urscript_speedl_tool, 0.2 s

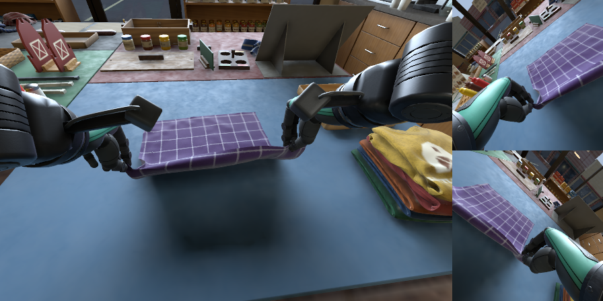R 135 253 271, -2 100 7, -26 -7 96, 0, tips 14 43 122, 21 53 126, 4 53 125, -13 47 122, -28 49 110. L -180 268 222, -1 100 6, 25 6 -97, 0, tips 15 -46 121, 22 -57 125, 4 -53 123, -12 -52 122, -28 -53 109. Base. Head -6 30. Camera 378, 2 71 71, 100 -3 0

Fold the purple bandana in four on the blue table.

speedl(in_tool([0.006, -0.020, -0.110, 0.07, -0.02, 0.07]), a=5) # right
rq_move(255) # right
set_thumb([0.000, 0.000, 0.000]) # right
set_index([0.000, 0.000, 0.000]) # right
set_middle([0.000, 0.000, 0.000]) # right
set_ring([0.000, 0.000, 0.000]) # right
set_little([0.000, 0.000, 0.000]) # right
speedl(in_tool([-0.007, 0.015, -0.097, -0.12, 0.02, 0.14]), a=5) # left
rq_move(254) # left
set_thumb([0.000, 0.000, 0.000]) # left
set_index([0.000, 0.000, 0.000]) # left
set_middle([0.000, 0.000, 0.000]) # left
set_ring([0.000, 0.000, 0.000]) # left
set_little([0.000, 0.000, 0.000]) # left
set_base([0.000, 0.000, 0.00])
set_head([0.00, 0.00])
